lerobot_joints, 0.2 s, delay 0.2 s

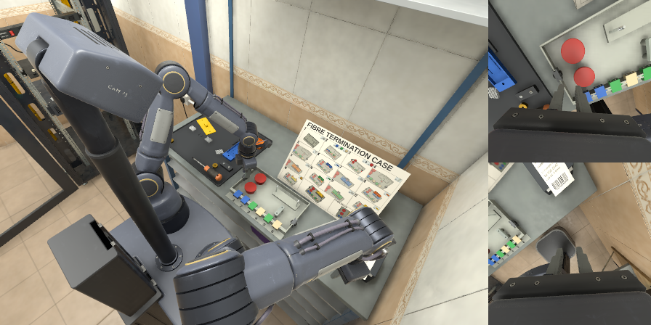R joints 12 -18 -13 115 -23 75 9, 242 -400 251, 0 0 -100, -50 -86 0, 26. L joints -24 36 0 108 -25 47 14, 408 60 91, -1 0 -100, -49 -87 0, 21. Torso joints 574. Base. Camera -74 -364 902, 48 44 -76, 69 -72 2
{"right_j1.pos": 12.4, "right_j2.pos": -17.9, "right_j3.pos": -13.4, "right_j4.pos": 114.6, "right_j5.pos": -23.0, "right_j6.pos": 74.9, "right_j7.pos": 9.1, "right_grip.pos": 23, "left_j1.pos": -24.1, "left_j2.pos": 36.4, "left_j3.pos": 0.0, "left_j4.pos": 108.3, "left_j5.pos": -25.1, "left_j6.pos": 46.9, "left_j7.pos": 13.9, "left_grip.pos": 19, "t1.pos": 574.2, "forward.pos": 0.0, "left.pos": 0.0, "turn_left.pos": 0.0}

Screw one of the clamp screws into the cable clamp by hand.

{"right_j1.pos": 12.4, "right_j2.pos": -17.9, "right_j3.pos": -13.4, "right_j4.pos": 114.6, "right_j5.pos": -23.0, "right_j6.pos": 74.9, "right_j7.pos": 9.1, "right_grip.pos": 23, "left_j1.pos": -20.5, "left_j2.pos": 32.1, "left_j3.pos": -5.6, "left_j4.pos": 111.3, "left_j5.pos": -22.9, "left_j6.pos": 45.0, "left_j7.pos": 21.0, "left_grip.pos": 19, "t1.pos": 574.2, "forward.pos": 0.0, "left.pos": 0.0, "turn_left.pos": 0.0}
